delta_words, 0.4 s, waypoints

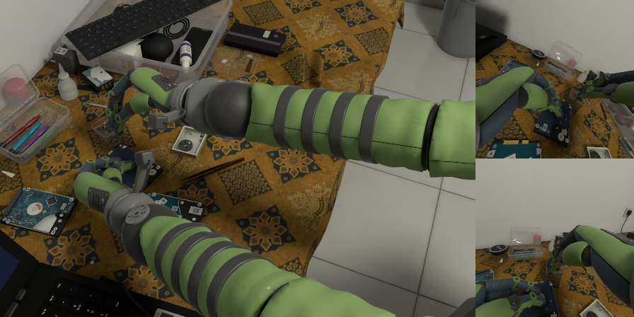R -192 643 588, -59 81 7, -42 -38 83, 0, tips 15 37 145, 23 47 144, 7 52 144. L -191 695 543, 9 57 82, 100 -4 -8, 0, tips 15 -32 146, 22 -50 144, 0 -33 81. Camera 1453, 0 78 63, 100 0 0

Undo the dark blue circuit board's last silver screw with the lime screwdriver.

R away 2t501518497i498495497m499485492 L down 3 tipaway 0t498501499i500500500m501500501
